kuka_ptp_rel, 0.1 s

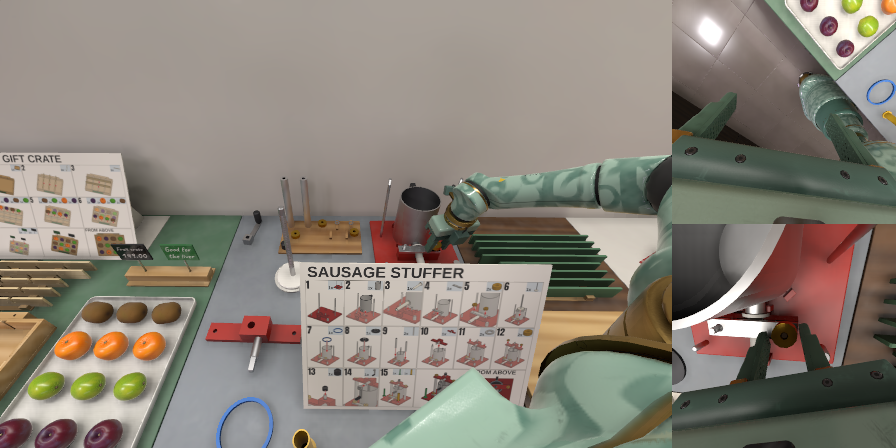R joints 86 79 -116 91 -110 51 16, 408 -522 72, 21 0 -98, -25 -97 -5, 36. L joints 135 96 -110 124 152 -139 84, 301 443 342, 1 0 -100, 0 -100 0, 110. Torso joints 403. Base. Camera 117 -41 624, 63 -36 -69, -49 -87 0

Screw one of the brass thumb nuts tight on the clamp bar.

R: PTP_REL {A1 0.01, A2 -0.07, A3 0.04, A4 -0.06, A5 -0.01, A6 0.19, A7 -12.62}
